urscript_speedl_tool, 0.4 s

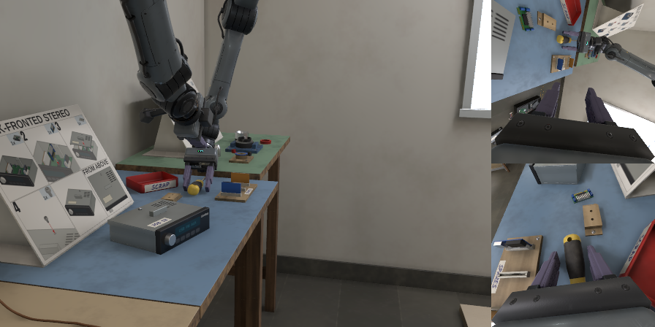R -137 422 1470, -8 67 -74, -99 1 12, 54. L -99 215 1206, 19 49 85, 11 -87 48, 50. Base. Camera 1262, 0 23 97, 100 -1 0

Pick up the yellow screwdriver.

speedl(in_tool([-0.001, 0.001, 0.000, 0.00, 0.00, 0.00]), a=5) # right
rq_move(218) # right
speedl(in_tool([0.000, 0.000, 0.000, 0.00, 0.00, 0.00]), a=5) # left
rq_move(120) # left
set_base([0.000, 0.000, 0.000])
